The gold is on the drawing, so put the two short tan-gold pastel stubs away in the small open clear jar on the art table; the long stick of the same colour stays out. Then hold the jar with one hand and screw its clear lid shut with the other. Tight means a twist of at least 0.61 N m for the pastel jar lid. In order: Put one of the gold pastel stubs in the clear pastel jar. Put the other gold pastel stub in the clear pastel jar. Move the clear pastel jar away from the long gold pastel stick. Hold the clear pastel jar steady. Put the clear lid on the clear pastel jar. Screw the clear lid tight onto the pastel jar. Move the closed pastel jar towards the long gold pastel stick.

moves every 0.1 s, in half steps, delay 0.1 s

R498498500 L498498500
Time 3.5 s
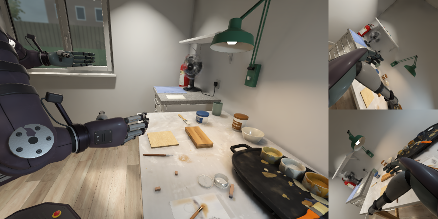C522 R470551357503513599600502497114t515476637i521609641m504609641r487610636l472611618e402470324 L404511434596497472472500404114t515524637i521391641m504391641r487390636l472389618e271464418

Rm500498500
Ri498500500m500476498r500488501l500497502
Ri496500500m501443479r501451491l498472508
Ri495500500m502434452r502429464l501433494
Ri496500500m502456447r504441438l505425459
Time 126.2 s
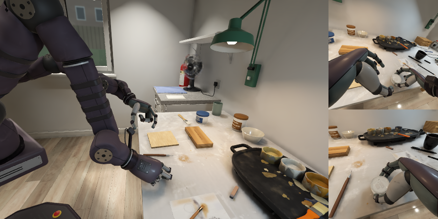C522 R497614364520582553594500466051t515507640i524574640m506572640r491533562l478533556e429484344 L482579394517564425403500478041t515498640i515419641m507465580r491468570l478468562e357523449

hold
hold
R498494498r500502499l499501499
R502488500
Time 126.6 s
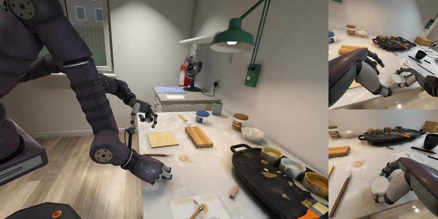C522 R497614364520582553594500466051t515507640i524574640m506572641r491535558l477535552e429484344 L482579394517564425403500478041t515498640i515419641m507465580r491468570l478468562e357523449

R512478498
R526470495
R550468493500504500500
R573470489500508500500
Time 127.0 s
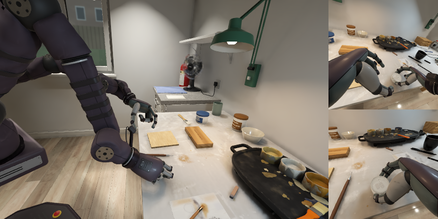C522 R499611363520582554594500466051t515507640i524574640m506572641r491536558l477536552e428483343 L482579394517564425403500478041t515498640i515419641m507465580r491468570l478468562e357523449

R597480486500512500500
R613488483500516500500
R621494482500518500500
R625496483500518500500
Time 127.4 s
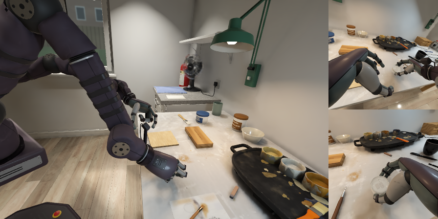C522 R513608362522582553592500461050t515507640i524574640m506572641r491536558l477536552e430485345 L482579394517564425403500478041t515498640i515419641m507465580r491468570l478468562e357523449

R627496483500518498500
R627498483500520498500
R623500481500520498500
R613502485500518498500
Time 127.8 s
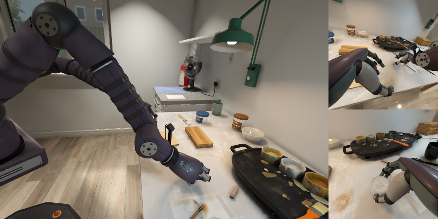C522 R531608359526582551588501453050t515507640i524574641m506572641r491536558l477536552e437493349 L482579394517564425403500478041t515498640i515419641m507465580r491468570l478468562e357522449

R595510487
R573516491500508498500
R547522491
R528522495
